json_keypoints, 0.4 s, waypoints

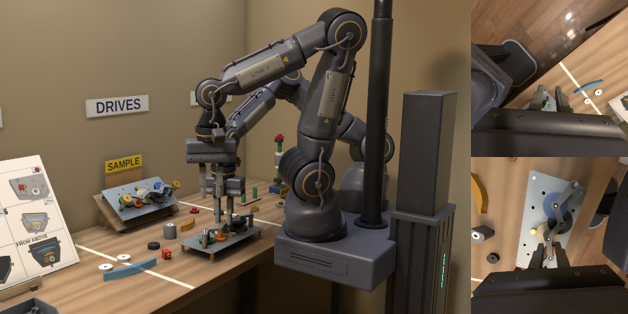R 304 215 83, 0 0 -100, -94 -34 0, 22. L 192 403 219, 1 -1 -100, 71 71 0, 23. Camera -516 1254 524, 59 -78 -20, -80 -60 0
{"right": {"points": [304.4, 215.0, 202.7, 324.1, 221.7, 82.7, 284.7, 207.5, 82.8]}, "left": {"points": [190.7, 403.6, 339.0, 207.0, 417.8, 219.0, 176.7, 387.5, 219.0]}}

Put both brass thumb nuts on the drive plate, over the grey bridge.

{"right": {"points": [338.1, 128.2, 231.1, 367.1, 141.5, 111.1, 309.3, 114.1, 111.2]}, "left": {"points": [300.7, 424.2, 320.1, 318.5, 451.2, 200.2, 297.1, 391.1, 200.5]}}
